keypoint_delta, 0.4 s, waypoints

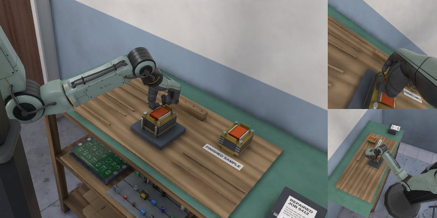R 46 656 902, 0 100 0, 73 0 69, 6, tips 23 39 129, 24 74 131, 8 53 89, -14 49 79. Base. Camera 744, 5 59 80, 100 -9 0

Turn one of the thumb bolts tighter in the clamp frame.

R500500500504500504496500496t500508498i502491497m500500499r500500499 B500500500
